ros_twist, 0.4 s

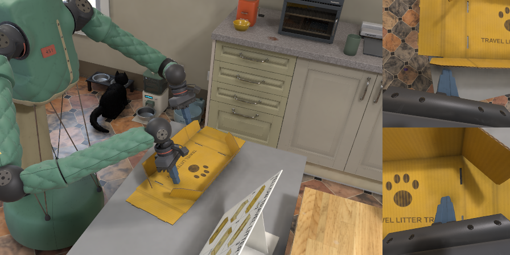R 846 -230 17, 35 2 -94, 6 -100 0, 0. L 739 98 44, 41 -13 -90, -30 -96 0, 0. Camera 1306 -1239 1010, -31 76 -57, 91 42 6

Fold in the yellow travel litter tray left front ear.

right_twist: {linear: {x: 0.001, y: 0.001, z: -0.001}, angular: {x: 0.00, y: 0.00, z: 0.00}}
right_gripper: {position: 0.000}
left_twist: {linear: {x: 0.160, y: -0.096, z: 0.042}, angular: {x: 0.00, y: 0.01, z: 0.03}}
left_gripper: {position: 0.000}
